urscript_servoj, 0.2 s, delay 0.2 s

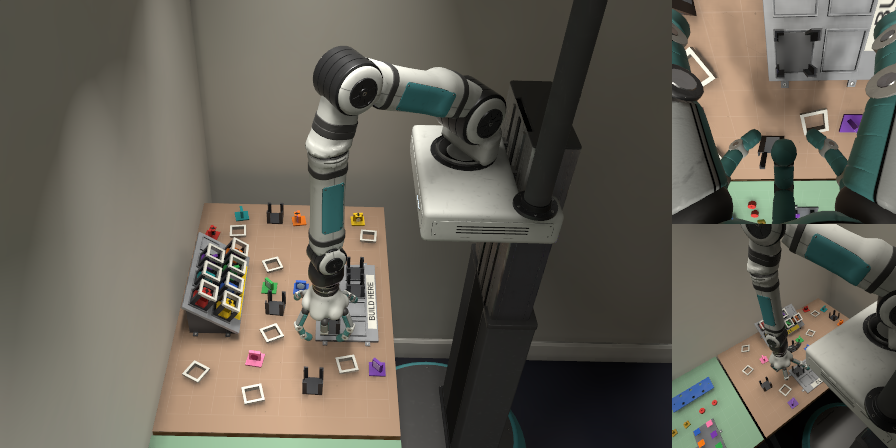R joints -33 57 124 7 0 -99, 357 193 931, 0 0 -100, -58 82 0, 101, tips 0 -119 127, 111 -36 129, 22 29 147, 12 -17 93, -35 -12 146. Torso joints 961. Base. Camera 361 1300 2219, -1 -76 -65, -100 0 3
servoj([-0.5760, 0.9939, 2.1556, 0.1224, -0.0084, -1.7302])
rq_move(92)
set_thumb([0.000, -0.119, 0.127])
set_index([0.111, -0.036, 0.129])
set_middle([0.022, 0.029, 0.147])
set_ring([0.012, -0.017, 0.093])
set_little([-0.035, -0.012, 0.146])
set_torso([0.961])
set_base([0.000, 0.000, 0.0000])

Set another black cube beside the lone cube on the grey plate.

servoj([-0.7311, 1.0304, 1.9476, -0.0080, 0.1604, -1.4213])
set_middle([0.022, 0.030, 0.147])
set_little([-0.036, -0.012, 0.147])
